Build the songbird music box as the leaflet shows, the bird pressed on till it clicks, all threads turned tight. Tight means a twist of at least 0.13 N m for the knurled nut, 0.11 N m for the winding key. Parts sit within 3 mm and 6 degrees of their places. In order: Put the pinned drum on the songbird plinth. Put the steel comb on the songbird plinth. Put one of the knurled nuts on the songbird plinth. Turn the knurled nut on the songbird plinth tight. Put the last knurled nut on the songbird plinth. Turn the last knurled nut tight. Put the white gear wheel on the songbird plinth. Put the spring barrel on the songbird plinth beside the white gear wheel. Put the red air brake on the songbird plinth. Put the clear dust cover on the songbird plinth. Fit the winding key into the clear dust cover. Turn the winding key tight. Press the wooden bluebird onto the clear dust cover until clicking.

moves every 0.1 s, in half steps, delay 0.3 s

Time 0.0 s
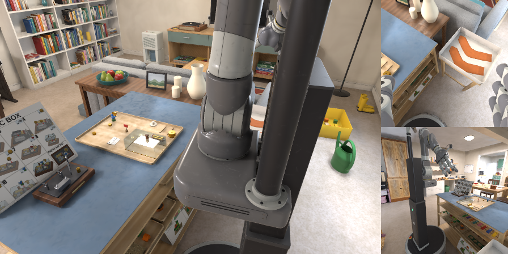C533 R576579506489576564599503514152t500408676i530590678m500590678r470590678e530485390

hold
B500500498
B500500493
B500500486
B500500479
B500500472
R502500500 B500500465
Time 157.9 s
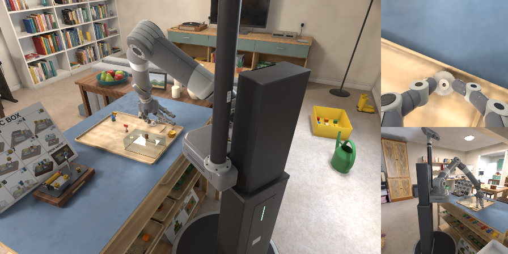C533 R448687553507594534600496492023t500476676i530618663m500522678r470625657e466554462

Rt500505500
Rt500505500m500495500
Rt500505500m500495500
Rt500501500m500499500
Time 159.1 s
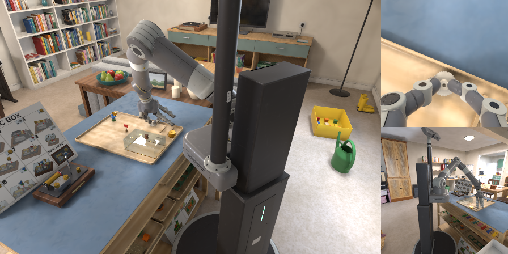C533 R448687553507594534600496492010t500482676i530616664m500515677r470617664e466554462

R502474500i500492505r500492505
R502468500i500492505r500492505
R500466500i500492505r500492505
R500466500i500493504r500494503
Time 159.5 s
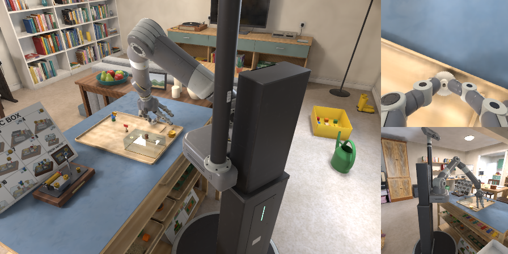C533 R448684553507594534600496492010t500482676i530607670m500515677r470607670e467552461

R500474500
hold
Rr500498501
hold
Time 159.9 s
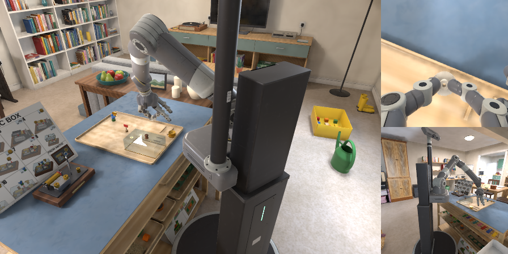C533 R448676553506594534600496493010t500482676i530599675m500515677r470599675e469549458

hold
R482484472496484499500
R463470440490468501500
R450466416489452508500
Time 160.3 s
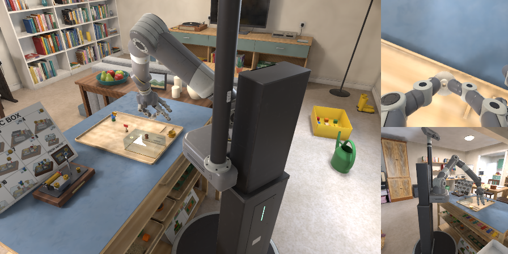C533 R448676553507594534600496492010t500482676i530598676m500515677r470597676e470548458

R445470407488440514500
R442474405491434519500
R445476409497430521500
R445476409504428516500
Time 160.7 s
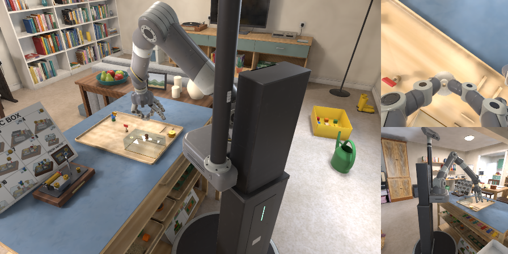C533 R439670539495596528598499521010t500482676i530598676m500515677r470596676e478540456

R443476409511428509500
R441478407514428500500
R443480407516428496500
R443480411517428494500
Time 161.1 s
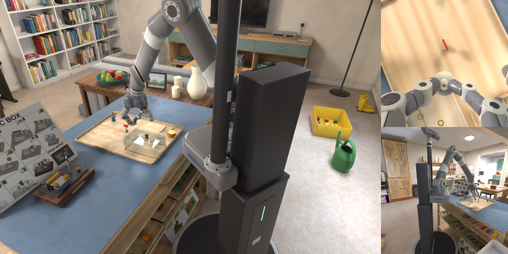C533 R427665519471594519573509568010t500482676i530598676m500515677r470596676e496528461

R443480413517428494500
R443480411518428496500
R443480411518428496500
R443480409518428496500
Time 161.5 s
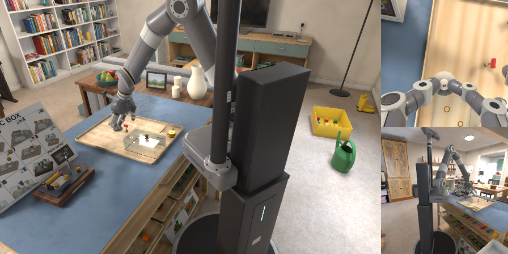C533 R414660499465593514526495597010t500482676i530598676m500515677r470596676e499526458

R441480409513428492500
R439480412506428487500
R440482414498430484500
R437488412487432482500
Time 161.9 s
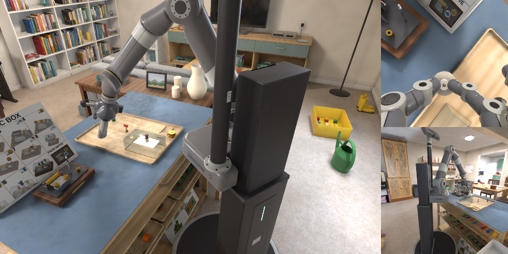C533 R401656478463593507470482594010t500482676i530598676m500515677r470596676e498526455

R437492412479436483500
R438504414476442489500
R445516421479450495500
R462532445486464500500
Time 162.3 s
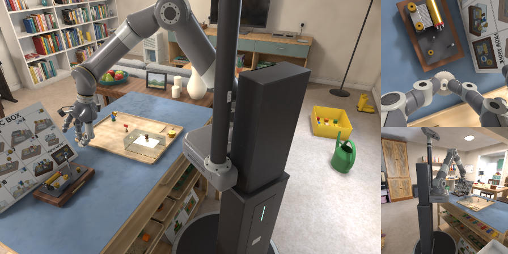C533 R388652458477596487425491565010t500482676i530598676m500515677r470596676e489532459

R482542472490480503500
R495528493
R500510500498500502500
hold
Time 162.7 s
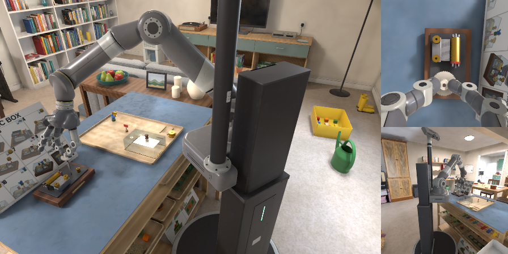C533 R378657443488595470407500537010t500482676i530598676m500515677r470596676e475544465

hold
R500504502
R500508500
R500508498
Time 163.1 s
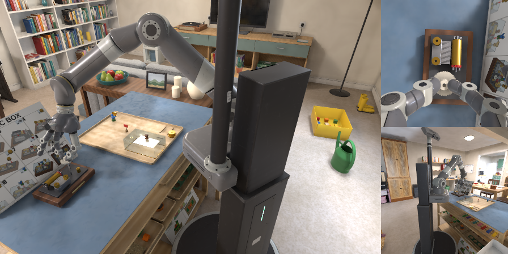C533 R378660442487594469407499536010t500482676i530598676m500515677r470596676e473546467

R500508498
R500508500
R502510502
hold
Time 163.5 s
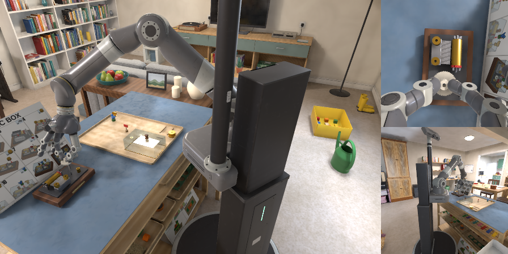C533 R377661442487594469407499536010t500482676i530598676m500515677r470596676e472547467

R500502500
hold
hold
R500518500
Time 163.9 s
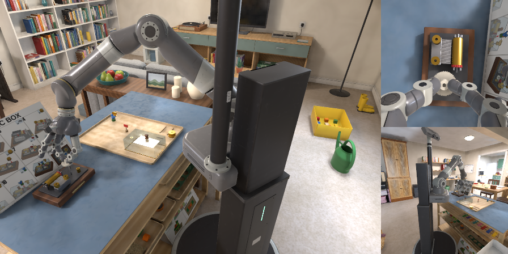C533 R378663442487594469407499536010t500482676i530598676m500515677r470596676e472547467

R500538500
R500546500
R500544500
R502538500
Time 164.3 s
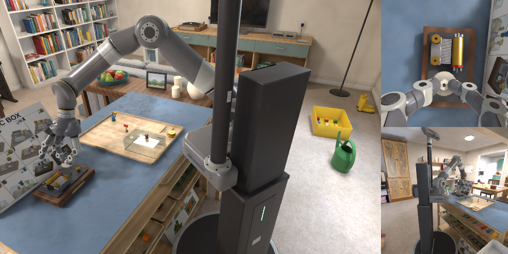C533 R378666442487594469407499536010t500482676i530598676m500515677r470596676e471548467

R500532500
R500524500
R500516500
R500512500
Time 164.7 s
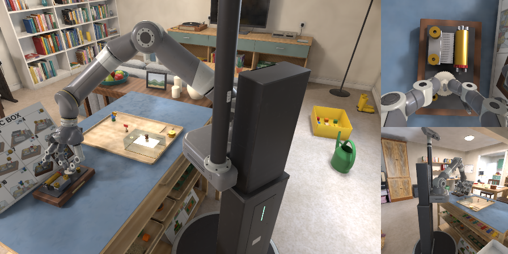C533 R378675442487594469407499536010t500482676i530598676m500515677r470596676e468553468

R500508500t500508497m500491497
Rt500503499m500497499
Rt500499500m500501500
Rt500498500m500502500
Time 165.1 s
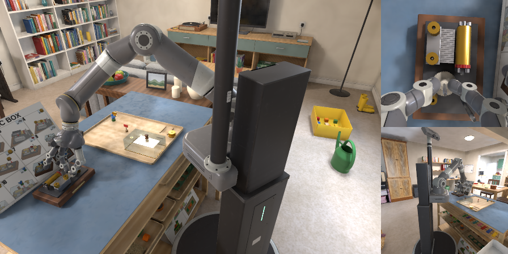C533 R378679442487594469407499536010t500482676i530598676m500515677r470596676e466555469

Rt500496500m500503500
Rt500496500m500503500
hold
Ri500513492m500502500r500514492
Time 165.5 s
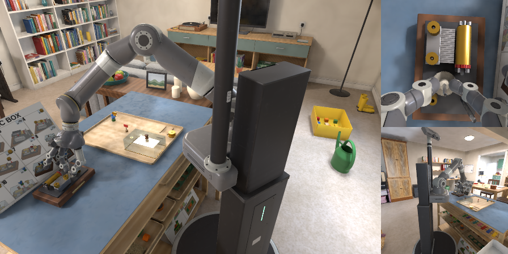C533 R378679442487594469407499536014t500480676i530598676m500517678r470596676e466555469

Ri500516490m500502500r500517490
R500498500i500516490r500516490
R500494500i500516489r500515489
Ri500512490r500513490
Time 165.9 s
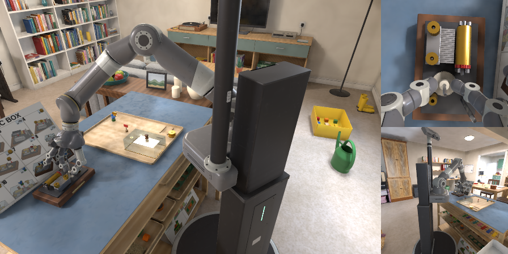C533 R378679442487594469407499536020t500477676i530603673m500520678r470602673e466555469

Ri500509493
Rr500506495
Ri500505496
R502494500i500503497
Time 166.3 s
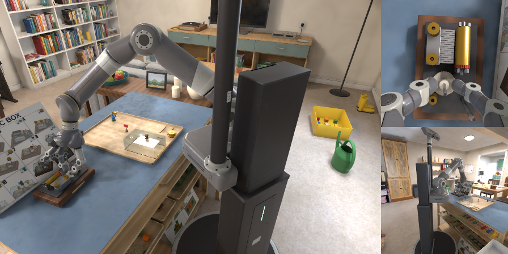C533 R377678442487594469407499536021t500477676i530621660m500521678r470621660e466555469

R502462500
R505426503
R518410516502506500500
R539420531504514499500
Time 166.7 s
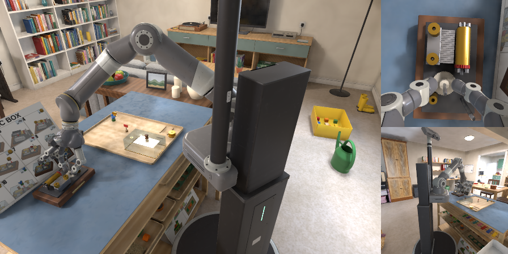C533 R378677442487594469407499536021t500477676i530624657m500521678r470624657e466554469

R563452550513522504500
R583482563520532511500t500498500m500502500
R596496569524540515500t500489500m500510500
R601500575527546517500t500487500m500513500
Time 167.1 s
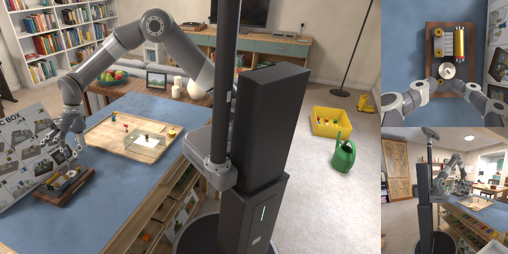C533 R383659447484595473410497543021t500477676i530625657m500521678r470624657e476543467

R602504579520548513500
R602504581509548509500
R600506583501550504500t500497500
R600506583494552499500
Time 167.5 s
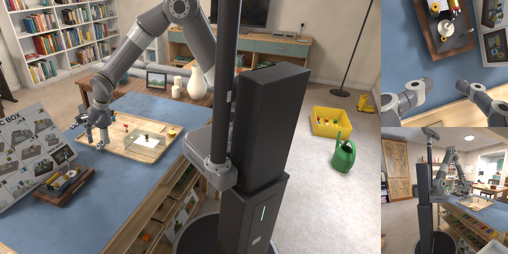C533 R404659463468595497429478567039t500468676i530625657m500530678r470624657e496527459

R600506581492552497500
R600506583492552499500
R598506583492550501500
R598506583492550499500
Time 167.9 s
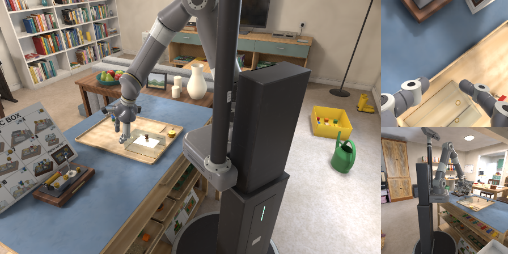C533 R426659482466594508460478589047t500464676i530625657m500534678r470624657e511521457

R599506585489548495500
R599508585487546494500
R599514585483544492500
R599522585481542493500
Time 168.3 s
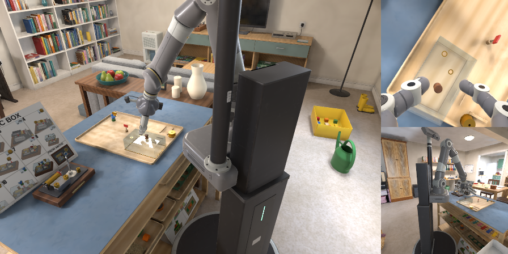C533 R448660500470594514497484599047t500464676i530625657m500534678r470624657e521518459

R590534578485536496500
R578546566490530499500
R552554543496520501500
R523556519500510500500
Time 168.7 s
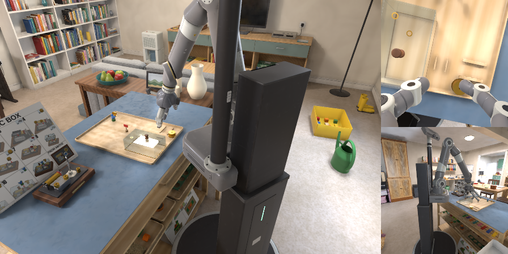C533 R469664518477597510528497596047t500464676i530625657m500534678r470624657e524518464

R506540503
R500516498
R500502498
hold
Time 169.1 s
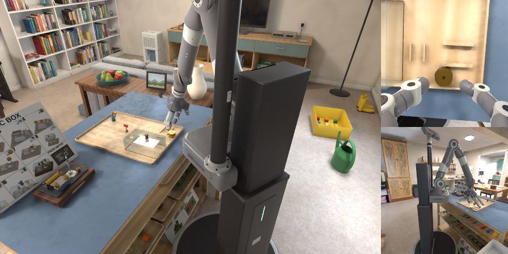C533 R479676526478597509540501591047t500464676i530625657m500534678r470624657e518522476

hold
R500514500
R498536500
R498544500
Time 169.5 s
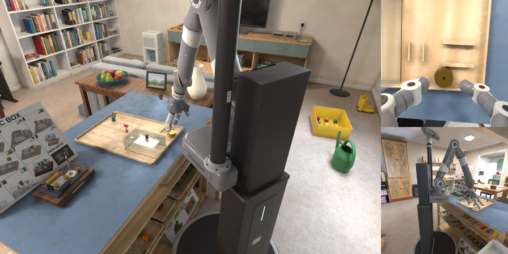C533 R479676526478597509540500592047t500464676i530625657m500534678r470624657e517523478

R498538500
R500526498
R500518500
R500512500
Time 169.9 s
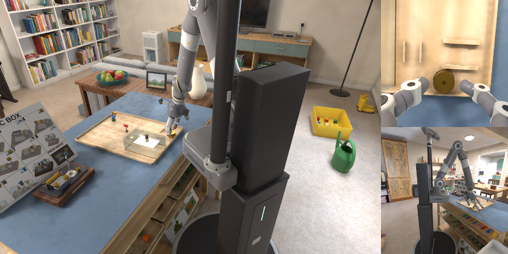C533 R478684526479597509540500592047t500464676i530625657m500534678r470624657e516525485

R500506500
hold
R500502500
hold
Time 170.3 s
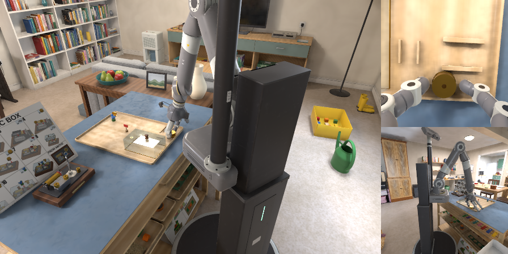C533 R478688526478597510540500592047t500464676i530625657m500534678r470624657e516528492

Rt500502500m500499500
Rt500505500m500495500
hold
Rt500505500
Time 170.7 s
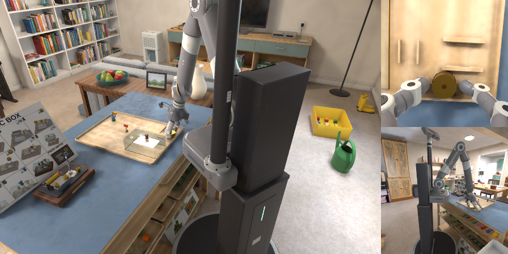C533 R478688526478597510540500592047t500464676i530625657m500534678r470624657e517529493

Rt500505500m500496500
Rt500505500m500496500
Rt500505500m500496500
Rt500501500m500499500
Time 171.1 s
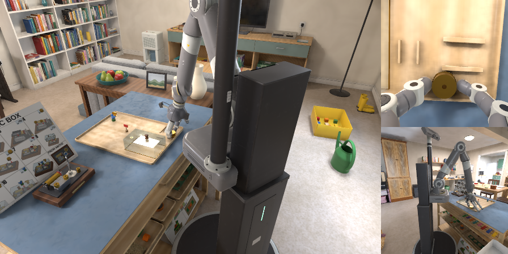C533 R478688526478597510540500592038t500469676i530625657m500530678r470624657e517528493

Rt500503499i500499501m500495499r500499501
Rt500506498i500493506m500489497r500493506
Rt500510497m500485495
R500496500i500493506r500492506
R500490500t500510497i500492506m500485495r500492506
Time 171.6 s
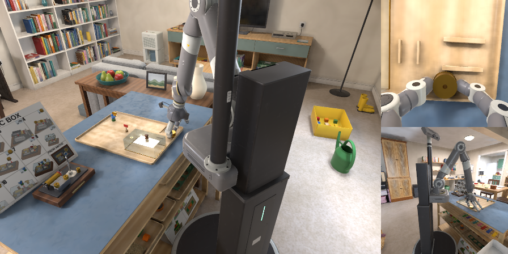C533 R478688526478597510540500592033t500471676i530625657m500528678r470624657e517528493

R502484500i500492506r500492506
R500478500i500492506r500492505e485486462
R500472500i500492505r500492505e485484454
R500466498i500492505r500492505e496484454
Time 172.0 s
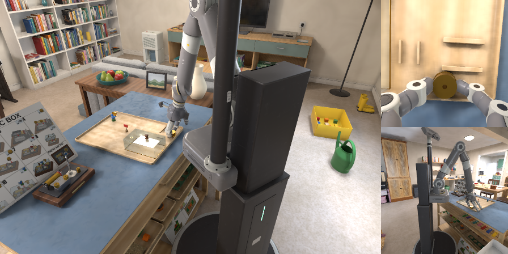C533 R478687526478597510540500592031t500472676i530617664m500526678r470616664e516528491

R502466500i500493504r500492505e502484459
R500468502i500493504r500492505e505486463
R500478502e505492475
Ri500495502r500496502e501496490
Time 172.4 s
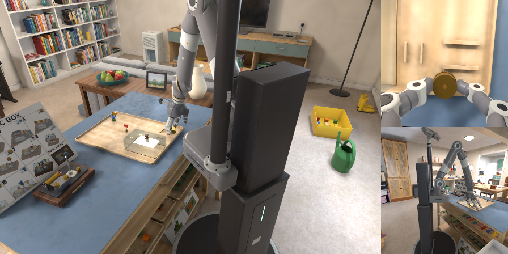C533 R478681526478597510540500592031t500472676i530607671m500526678r470606670e515525483

hold
Ri500497501
R498498498i500496502r500499500
R486480490502502500500e509492479
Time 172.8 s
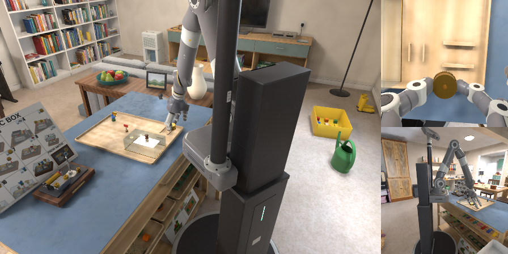C533 R478676526478597510540500592031t500472676i530600674m500526678r470599675e516522477

R466456476502504500500r500498500e522482453
R450448462504506501500e527482446
R437460454506506503500e520486455
R429470451507506505500e511492464
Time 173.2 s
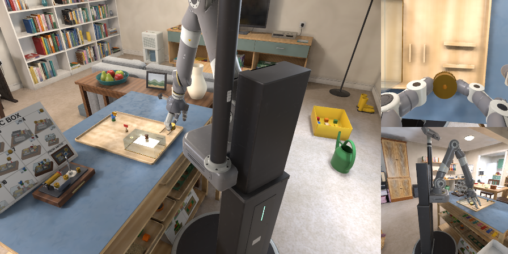C533 R477675525478597510541500591031t500472676i530596676m500526678r470597676e516522475

R420472445503508508500
R410474434502508512500
R403476429498510512500
R399480429491510511500
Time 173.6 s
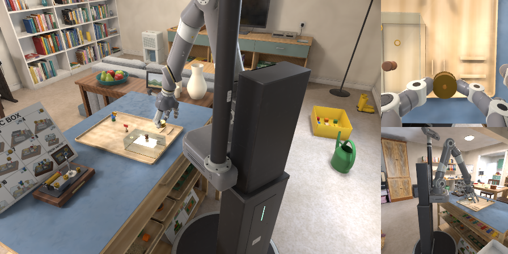C533 R464666516477596515545497589031t500472676i530594677m500526678r470595676e521519465

R397480429487510510500
R397482429487510508500
R397482428489510508500
R399482427489508508500
